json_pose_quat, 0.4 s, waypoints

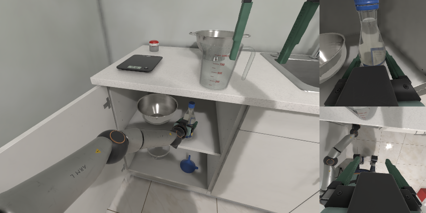R 464 -94 1068, 0 0 -100, 0 -100 0, 80. L 743 18 631, 92 -23 -32, -25 -97 0, 64. Camera 125 23 1150, 79 21 -58, 26 -97 0
{"right": {"position": [0.464, -0.094, 1.068], "rotation": [0.000, -1.000, 0.000, -0.001], "gripper": 0.080}, "left": {"position": [0.743, 0.018, 0.631], "rotation": [0.074, 0.806, -0.099, 0.579], "gripper": 0.064}}

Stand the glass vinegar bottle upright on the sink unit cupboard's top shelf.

{"right": {"position": [0.465, -0.094, 1.068]}, "left": {"position": [0.742, 0.017, 0.626], "rotation": [0.071, 0.807, -0.102, 0.577], "gripper": 0.080}}
